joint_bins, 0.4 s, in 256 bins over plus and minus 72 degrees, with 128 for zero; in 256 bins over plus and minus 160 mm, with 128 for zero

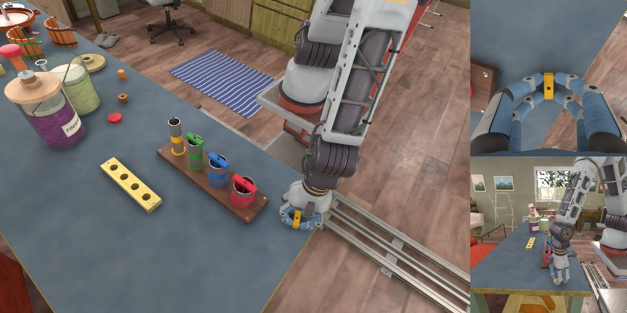R joints -31 33 125 -1 21 -82, 669 225 19, 0 0 -100, -40 92 0, 16, tips 18 -15 146, 18 17 146, -18 16 147, -18 -16 146. Torso joints 391. Camera 1034 262 623, -52 -37 -77, -64 77 6

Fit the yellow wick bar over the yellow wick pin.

128 128 128 128 128 128 0 128 132 127 128 122 126 128 121 125 128 135 126 128
